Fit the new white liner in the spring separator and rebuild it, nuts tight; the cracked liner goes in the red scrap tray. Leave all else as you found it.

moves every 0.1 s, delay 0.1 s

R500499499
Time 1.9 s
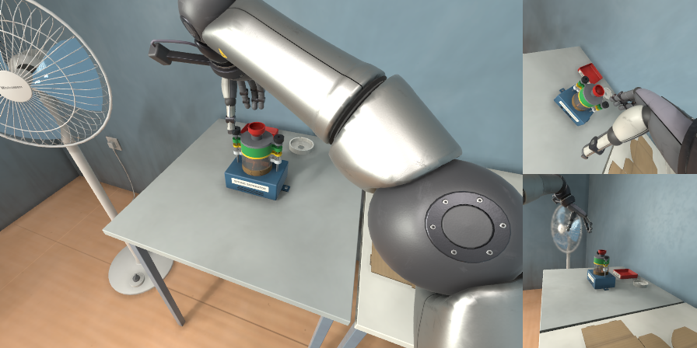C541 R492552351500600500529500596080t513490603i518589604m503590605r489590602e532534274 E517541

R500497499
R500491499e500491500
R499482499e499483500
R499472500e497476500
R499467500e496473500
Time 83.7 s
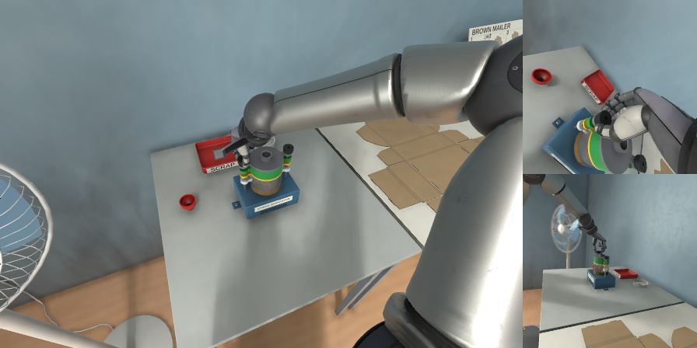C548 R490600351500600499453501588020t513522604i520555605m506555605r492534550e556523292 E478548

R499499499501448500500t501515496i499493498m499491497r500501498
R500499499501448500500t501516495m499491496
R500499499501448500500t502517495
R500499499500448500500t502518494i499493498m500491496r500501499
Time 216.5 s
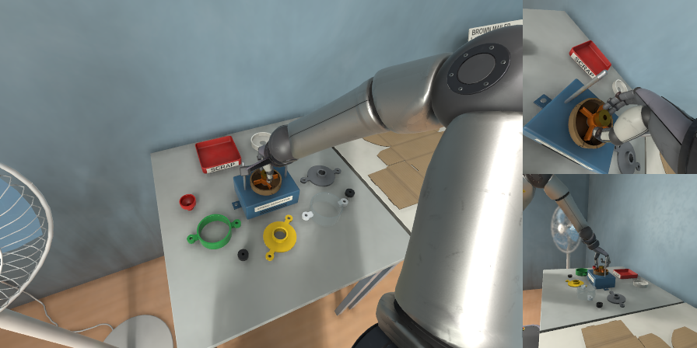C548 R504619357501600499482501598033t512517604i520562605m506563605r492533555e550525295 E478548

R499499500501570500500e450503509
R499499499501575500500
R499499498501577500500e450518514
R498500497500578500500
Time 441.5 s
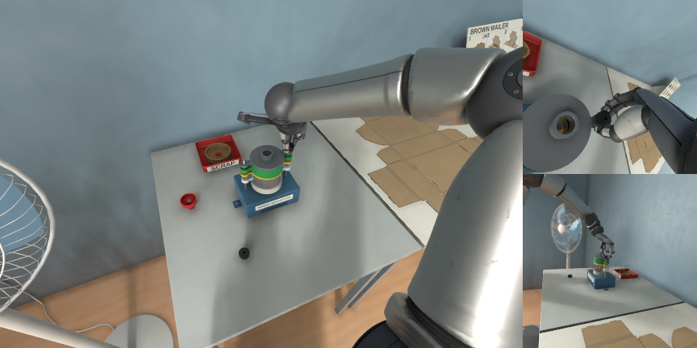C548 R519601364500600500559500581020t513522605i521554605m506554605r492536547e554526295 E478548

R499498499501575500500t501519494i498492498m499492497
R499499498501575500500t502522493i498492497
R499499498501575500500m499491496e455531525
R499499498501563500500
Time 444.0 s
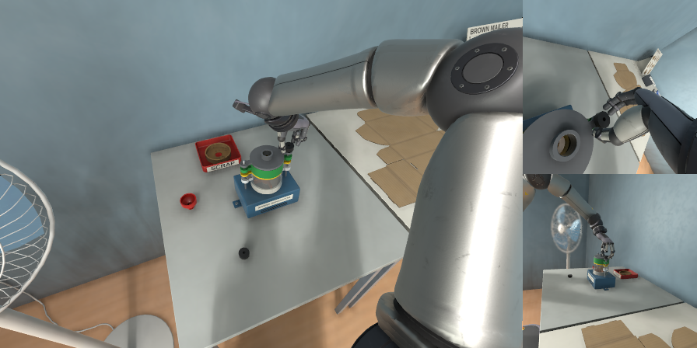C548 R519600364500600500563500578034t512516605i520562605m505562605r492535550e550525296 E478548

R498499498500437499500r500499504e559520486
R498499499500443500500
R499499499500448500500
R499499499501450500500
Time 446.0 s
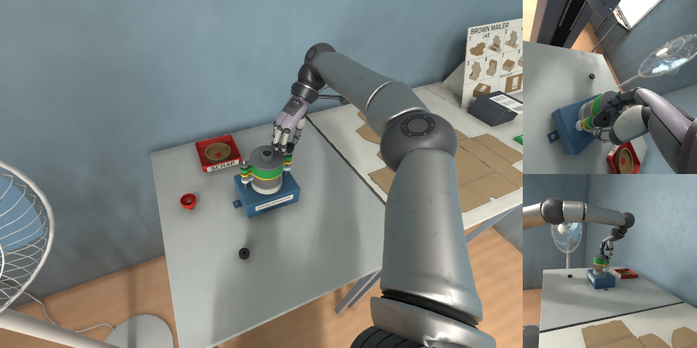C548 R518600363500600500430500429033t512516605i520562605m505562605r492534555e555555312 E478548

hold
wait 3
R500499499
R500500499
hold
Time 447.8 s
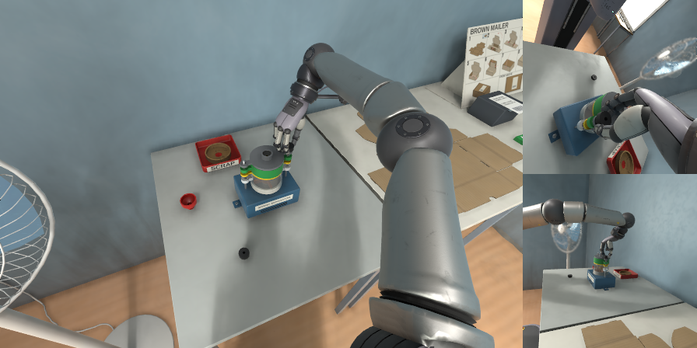C548 R518601363500600501431501427021t512522605i520555606m505556605r492534555e554556312 E478548

R499499499500513500500i498489497m500491497e514501497
R500500499500535500500r500500498
R500500499500556500500r500500498
R500500499500569501500t502519494r500500498
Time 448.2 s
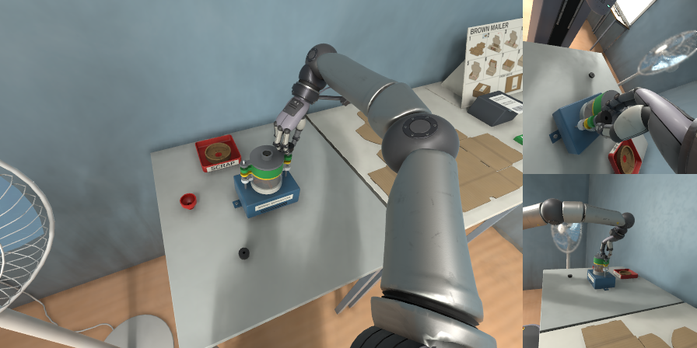C548 R519601363501600500423501436019t512524604i520555606m505556605r492534552e558555311 E478548

R500500499500572501500
R499500500500569502500m500490496r500500498e550496464
R499500500500563502500
R499500500501557502500
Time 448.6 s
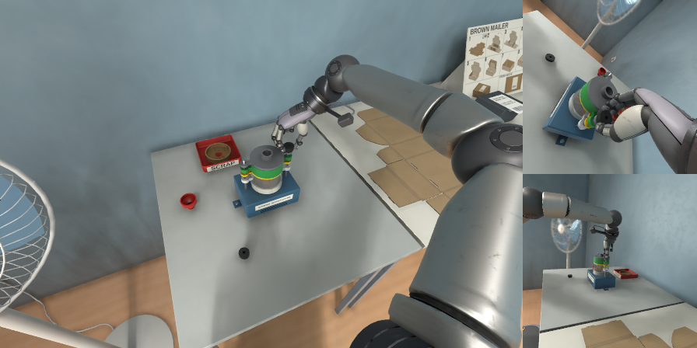C548 R519601364502600500400502507019t512524604i520555606m505556605r492534550e576552300 E478548

R499500500501553501500i498488496r500501498
R499500500501551501500
R500500500501550501500e497471486
R500500500501550501500
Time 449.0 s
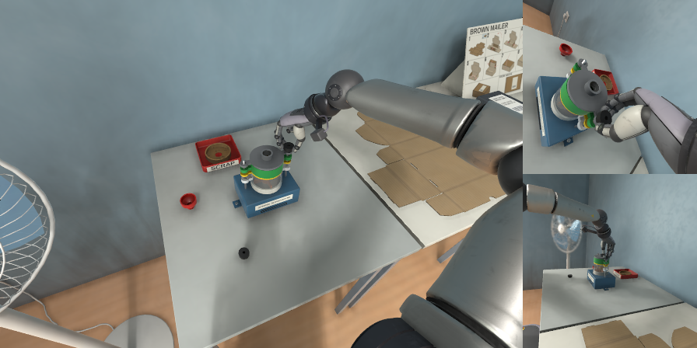C548 R518601364501600500422501563019t513524604i520555605m505556605r492535547e583548293 E478548

R500500500500550500500e477460493
R500500500500550500500
R500500500500550500500
R501500500501550500500
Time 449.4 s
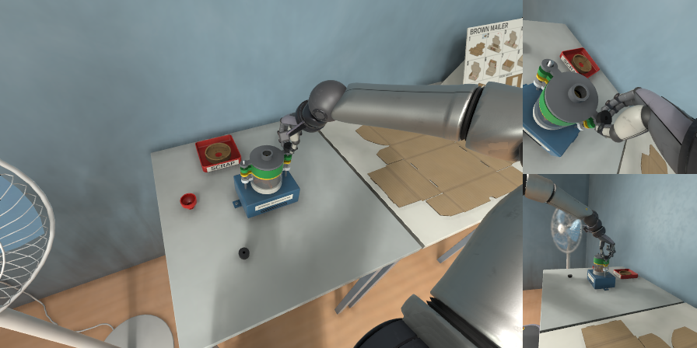C548 R518601364501600499467501594019t513524604i520555605m505556605r492535547e577536290 E478548

R501500500501554500500e452472507
R501500500501562500500
R501500500501569500500
R500500500501573500500e435496519
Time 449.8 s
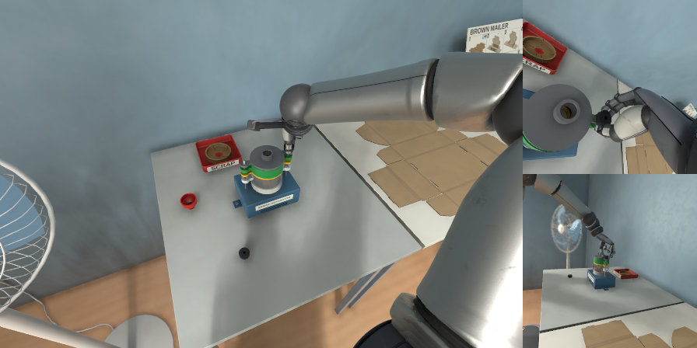C548 R519601364500600499524501597019t513523604i521555605m505555605r492535547e562526292 E478548

R500500500501575500500i498490497m499493497r500501500
R500500499500576500500
R500500499500576500500e449526527
R500500498500576500500
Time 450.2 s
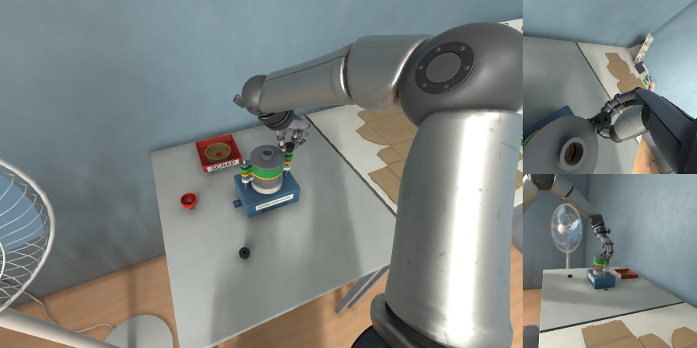C548 R519601364500600500592500539019t513522605i520553605m505554604r492536547e537527300 E478548

R499500498500564500500
R499500498499541500500
R499500498499520501500
Rt504522493
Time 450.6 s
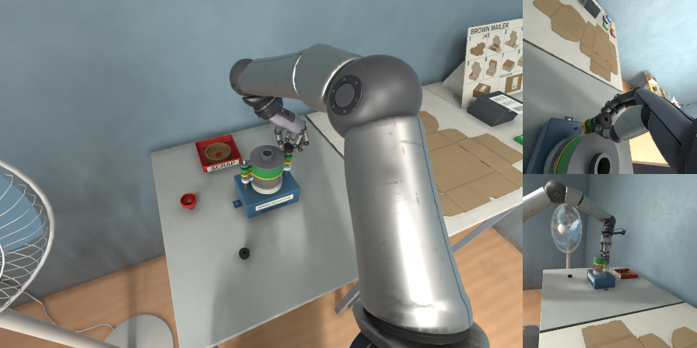C548 R519601364501600500597499476019t511522605i520553605m504555604r492536547e529535305 E478548

hold
hold
R500500498500497500500t503516495i499494498m500495498
R500500498500490500500t501505499i500498500m500498500
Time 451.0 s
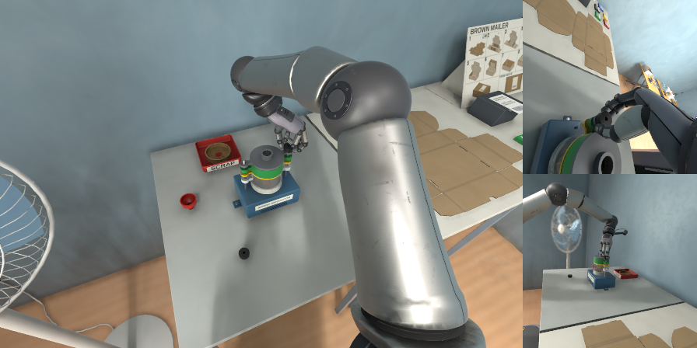C548 R518601364500600500596500473019t512523605i520553605m504555604r492536547e529536306 E478548

R500500498500471500500t499499500i500501500m500501500e514484491
R500500499500451500500t499498500i500502500m500502500
R500499499500436500500t499497500i500503500m500503500e536471478
R500498499500429500500t499497500i500504500m500504500
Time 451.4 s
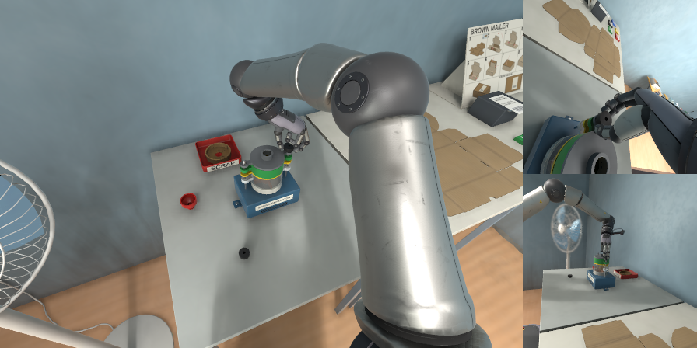C548 R519601364500600500600500497023t512520605i520555605m504556605r492536547e532532303 E478548

R499498498500426500500t499496499i500506500m500504500r500499504e553479475
R498498498500426500500t500497500m501504501r500498505
R498499498500427500500r500498506e564499479
R498499498500431500500t501500500r500499504
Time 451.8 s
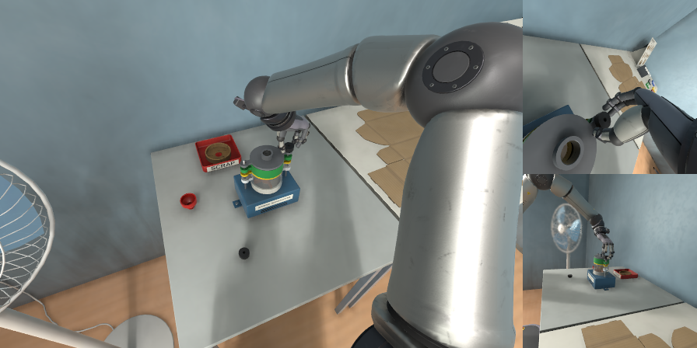C548 R519601364500600499572500570032t512516604i520561605m505560605r492535550e547524296 E478548

R498499498501437500500t501501500r500500503
R498499498501443500500r500500502e554523490
R498499498501448500500t500501500
R499499499500450500500
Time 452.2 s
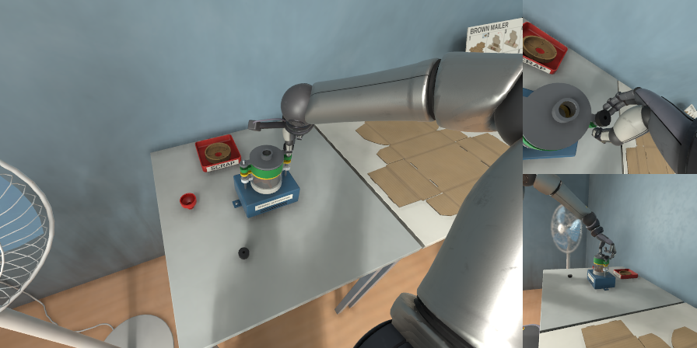C548 R518601364500600499500501600033t513516605i520562605m505562606r492534555e570530290 E478548

R500499500500451500500e539540500
R500499500501451500500
R500500500501451500500
R500499500501451500500
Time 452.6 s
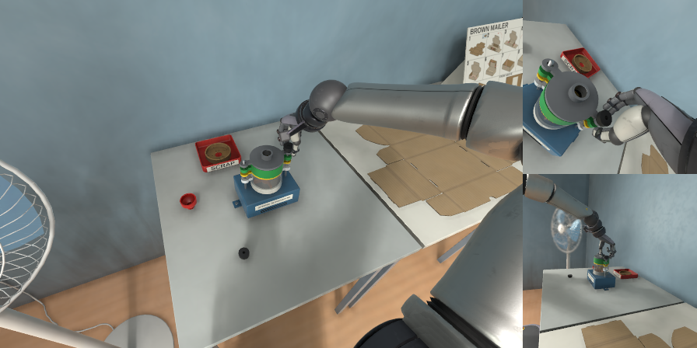C548 R518601363500600499454501589033t512516605i520562605m505562606r492534555e579539290 E478548

R500499500500451500500
R500499500500450500500
R500500500500446500500
R499499499501441501500
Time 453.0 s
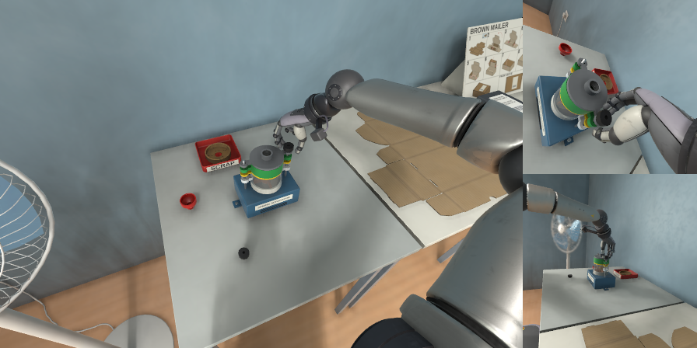C548 R518601364501600499415501552033t512516605i520562605m505562606r492534555e582549294 E478548

R498499499501435501500
R498499499500430502500
R497499499500427501500
R497499499500429502500
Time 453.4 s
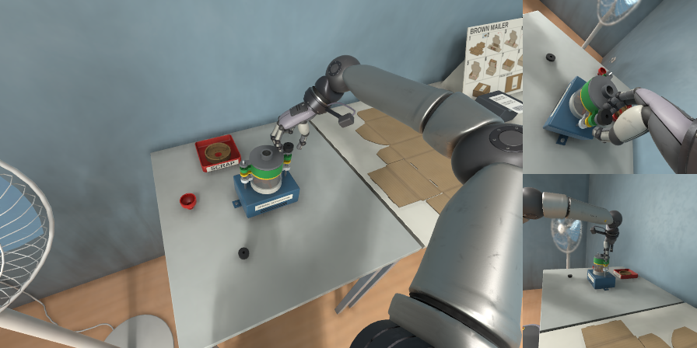C548 R519601364502600500401502487033t512516605i520562605m505562606r492534555e572553303 E478548

R497499498500448502500
R498499498499470501500
R500498498
hold
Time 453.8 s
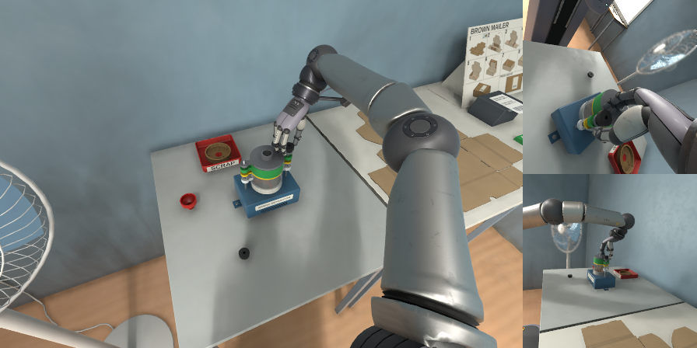C548 R518601363500600499429499430033t512516605i520562605m505562606r492534555e554556312 E478548

hold
hold
Rt500505500i500495500m500494500
hold
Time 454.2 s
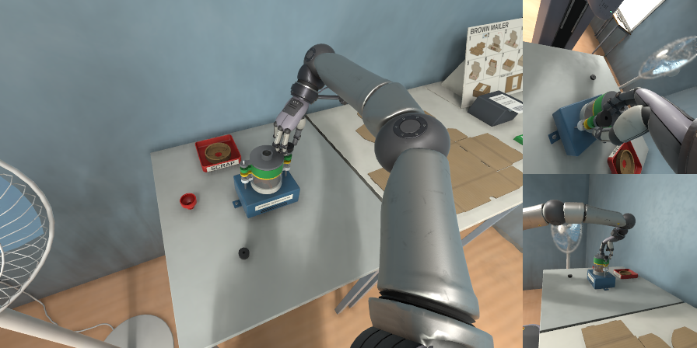C548 R518601363500600499430499428033t512516605i520562605m505562606r492534555e553556312 E478548

Rt500505500i500495500m500494500
Rt500505500i500494500m500494500
Rt500505500i500494500m500499499
Rt500501500i499499500m500498499
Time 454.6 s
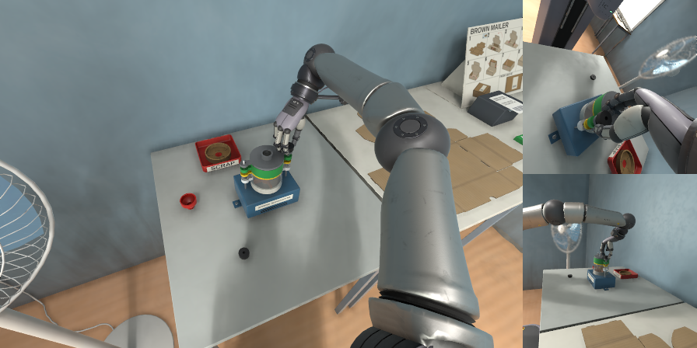C548 R518601363500600499430499428022t513521605i521556606m505556606r492534555e553556313 E478548

Rt501508498i499497499m500495498
Rt501515495i498493497m500491496r500500497
Rm500491497
Rt501514496i499492498m499490497
R500499499501513500500m499491497r500500498
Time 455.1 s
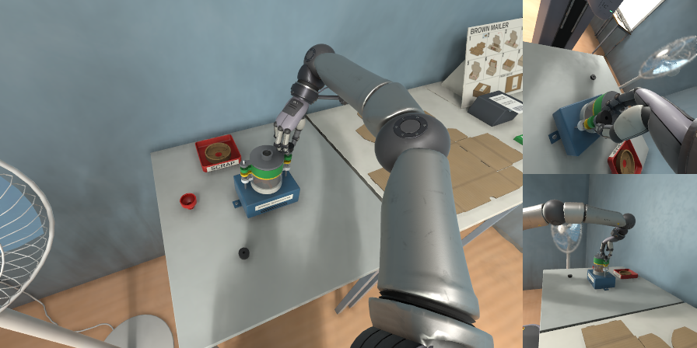C548 R518601363500600499430499428020t512523604i520555605m506555605r492534553e553556312 E478548

R500499499502535499500r500500498e541494484
R500498499502557499500r500500498
R500498499502570500500t502516495i498491497m500490496r500500498
R500498499501572501500t502518495i498490497m500489496r500500498
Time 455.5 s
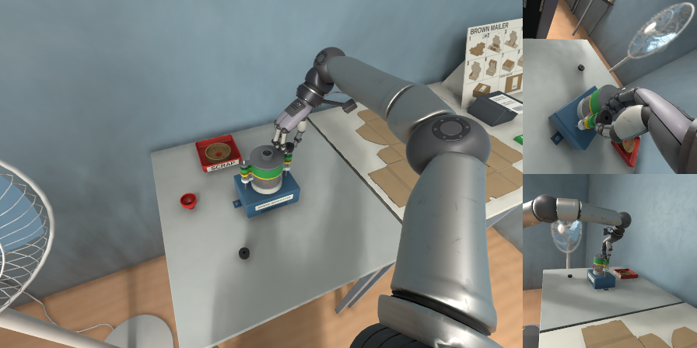C548 R519601364502600501408502460019t512523604i521555606m505555606r492534550e563554309 E478548

R499499499501568502500t502519494i498489496m500488495r500500498
R499499499501561503500r500501498e536495469
R499499499501556502500
R499498499501553502500
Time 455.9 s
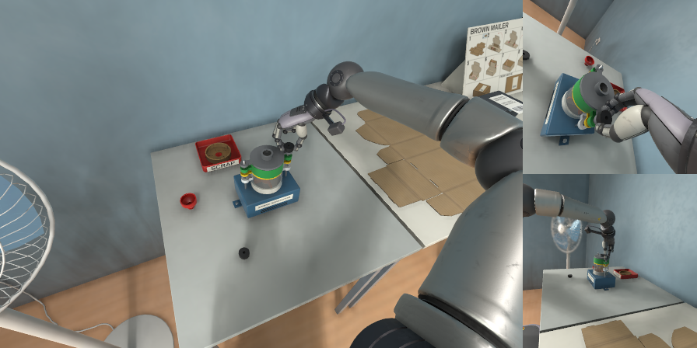C548 R518601364502600500405502532019t512524604i520555605m506555606r492535548e579551297 E478548

R499498499501552501500e505476482
R499498499501551501500i498489497r500501499
R500498499501551501500
R500498499501551501500e473455492
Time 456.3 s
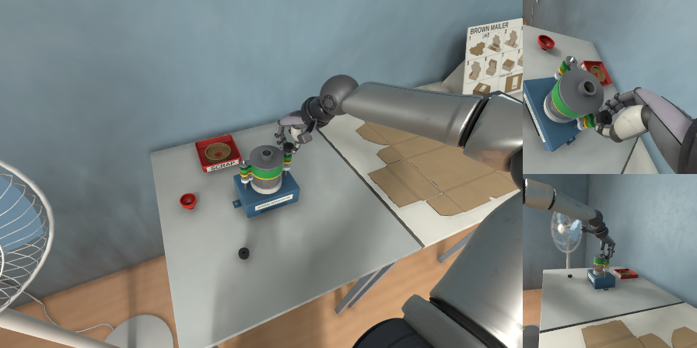C548 R518601363501600500438501578019t512524604i520555605m506555606r492535547e582545291 E478548

R500498499501551501500
R500498499501551501500
R500498499501552501500e454468503
R500498499501557500500
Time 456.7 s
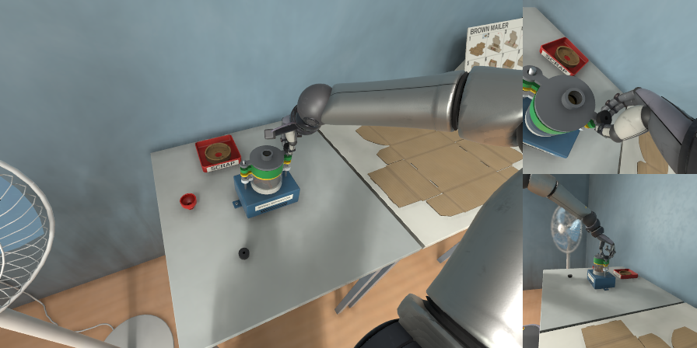C548 R518601363501600500489500599019t513524604i521555605m506555606r492536547e572531289 E478548

R500498500501565500500e440481512
R500498500501571500500
R500498500502575500500e435499520
R500499499502576500500
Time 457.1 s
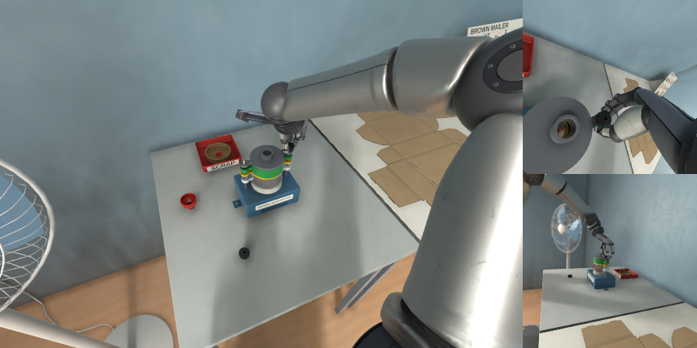C548 R519601364500600500557500582019t513522605i520554605m506554605r492536547e554523293 E478548

R500499498501577500500e445520525
R499499498501577500500i498492497m499491497
R499499498500577501500e461537528
R499499498500564501500
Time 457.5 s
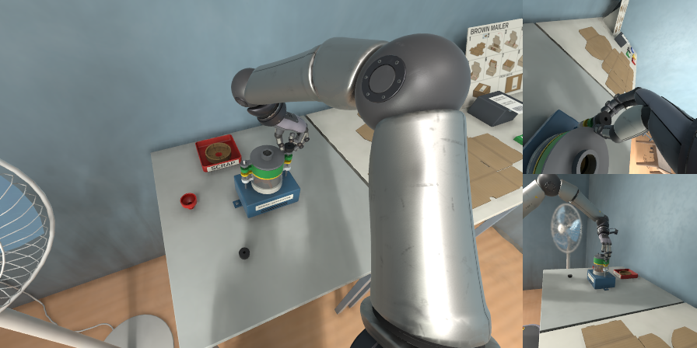C548 R519601364501600501599499511019t512522605i520553605m505554605r492536547e535528300 E478548

R499499498500541501500t503522493
R499499498500520500500
hold
hold
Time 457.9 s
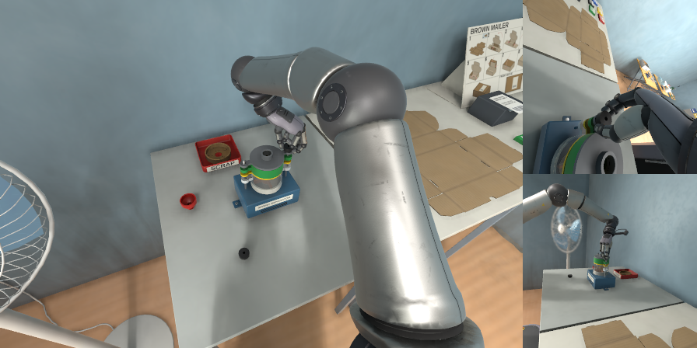C548 R518601363501600501594500465019t513522605i520554605m505554606r492536547e528537306 E478548

hold
R500498499500497500500t501516495i499493498m500492497
R500498499500490500500t500505499i500497499m500497499
R500498499500470500500t500499500i500501500m500501500e513482489
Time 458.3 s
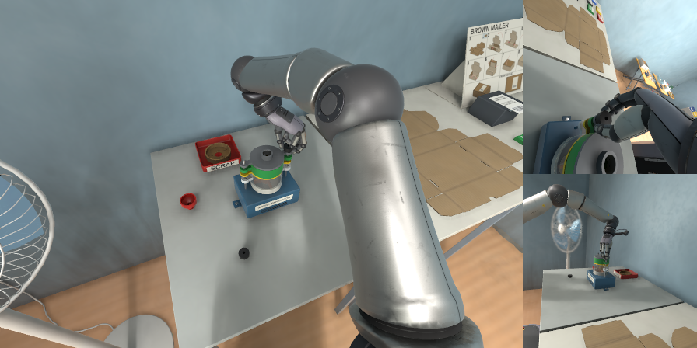C548 R518601363501600500594499466019t513522605i520554605m505554606r492536547e527537306 E478548

R500499499500448500500t500498500i500502500m500502500
R500499499500432500500t500497500i500504500m500503500e534466475
R499499498500425499500t500497500i500505500m500504500
R499498497500422499500t499495499i500505500m500507499r500499504e553475474
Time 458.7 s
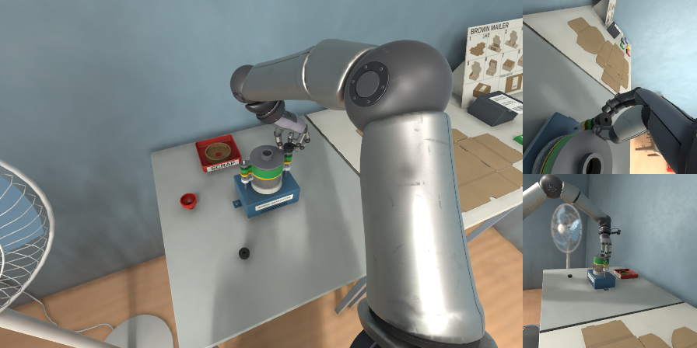C548 R519601364500600501595499531027t514518605i520558605m505557606r492536547e536527299 E478548

R498498497500422499500i500504500m500505499r500498505
R498499497499423500500t499499500r500498506e567496479
R497500498499426500500m501501500r500499505
R498500498500433500500t500502500e564518486
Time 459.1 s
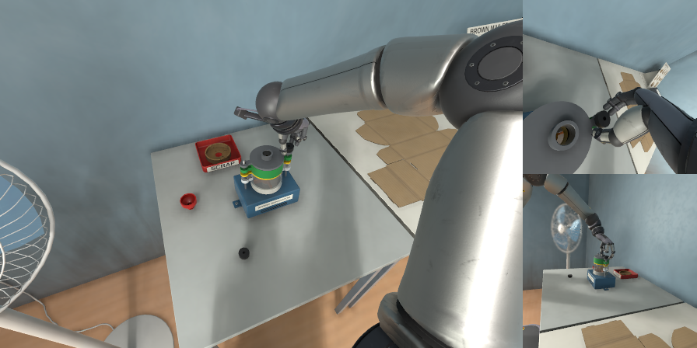C548 R519601364500600500548500587034t513515604i520562605m505562605r492534552e551523294 E478548

R498499499501440500500r500500502
R499499499501445499500t500501500
R499499499501447499500r500500501e547538498
R499499500501448499500
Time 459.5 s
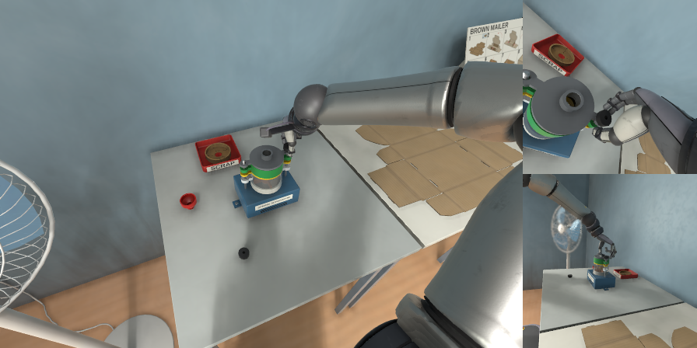C548 R518601363500600500483500599033t513517604i520562605m506562605r492534555e570529290 E478548

R500499500500449500500
R500499500500449500500
R500499500500448500500
R500499500501447500500
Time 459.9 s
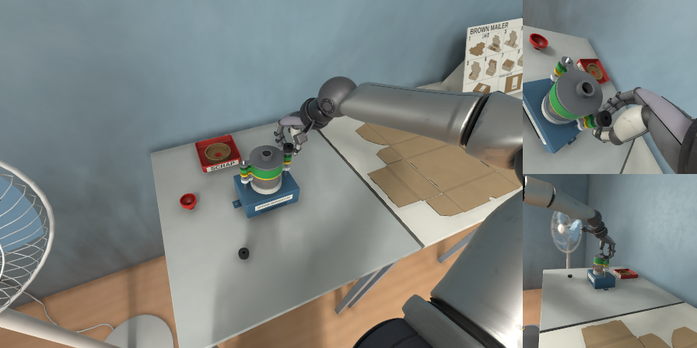C548 R518601363501600500433501574033t513517604i520562605m506562605r492534555e581543291 E478548

R500499500501446500500
R500499499501441500500
R499499499500435500500
R498499499500429500500
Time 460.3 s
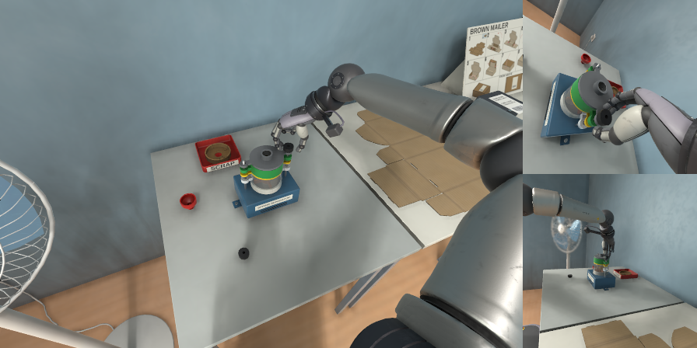C548 R519601363502600500402502522033t513517604i520562605m506562605r492534555e580551297 E478548

R497499499500425501500
R497499499500422501500
R498499499499425501500
R498499498499445501500
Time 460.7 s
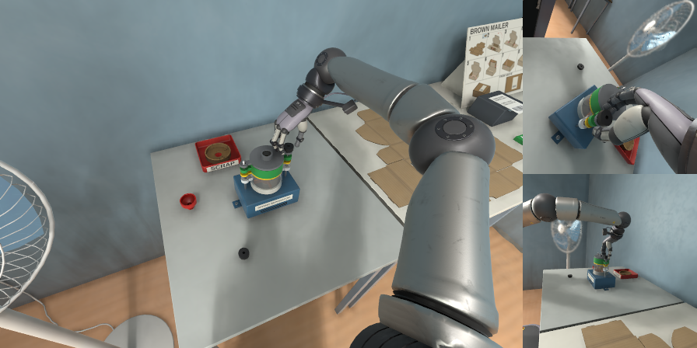C548 R519601364501600501424502435033t513517604i520562605m506562605r492534555e557555311 E478548

R498498498499469500500
hold
hold
hold
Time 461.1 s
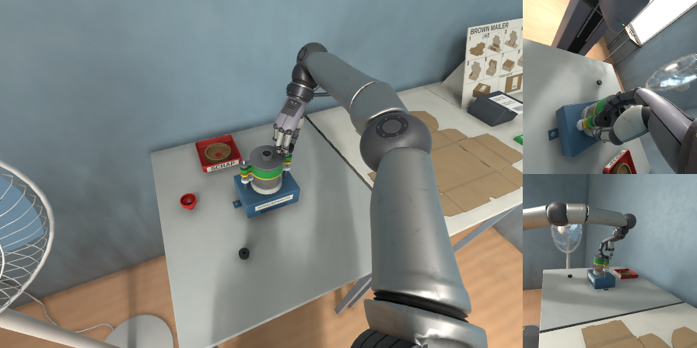C548 R518601363500600500444500417033t513517604i520562605m506562605r492534555e548557314 E478548

hold
Rt500505500i500495500m500495500
R500499499500500500500
Rt500505500i500495500m500495500
Rt500504500i500495500m500495500
